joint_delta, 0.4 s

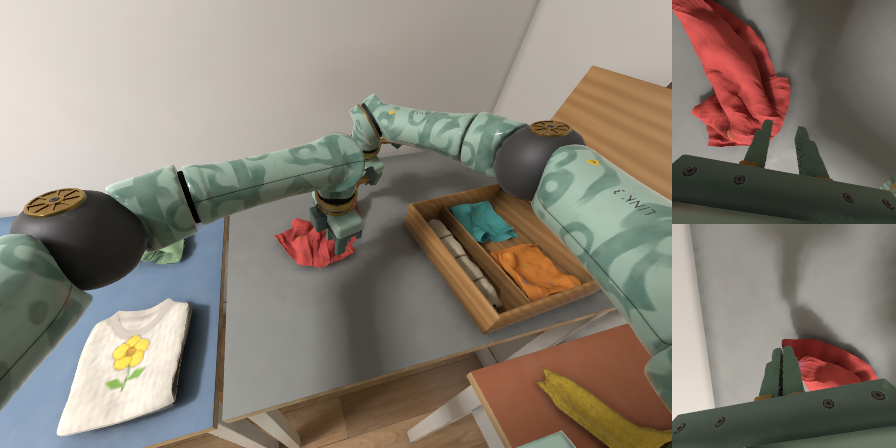R joints 97 22 -99 52 -116 75 82, 711 -208 75, 31 2 -95, -89 -34 -30, 2. L joints 95 -9 -93 65 111 -99 27, 519 -108 84, 12 -2 -99, -97 -20 -11, 30. Torso joints 267. Base. Head -14 46. Camera 174 -21 503, 68 -17 -72, -25 -97 0

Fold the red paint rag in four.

R487477503501475455527499 L509577535557521472370500 B500500500 E501500
